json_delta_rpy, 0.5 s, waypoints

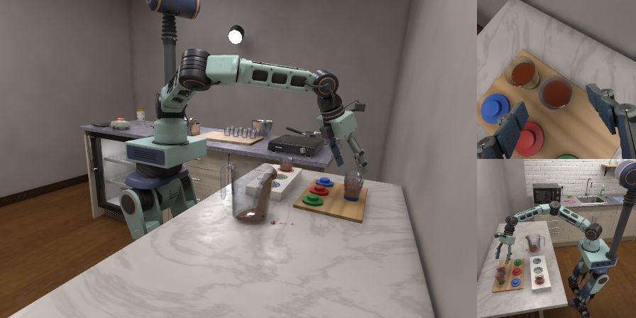R 717 43 133, 33 38 -86, 76 -65 0, 86. Base. Camera 761 -850 351, -43 87 -25, 89 45 4

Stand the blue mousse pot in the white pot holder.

{"arm": {"position": {"x": 18.0, "y": 25.2, "z": -62.6}, "rotation": {"roll": 0.1, "pitch": 0.2, "yaw": 0.1}, "grip": 0.52}, "base": {"forward": 0.0, "left": 0.1, "turn_left": 0.0}}
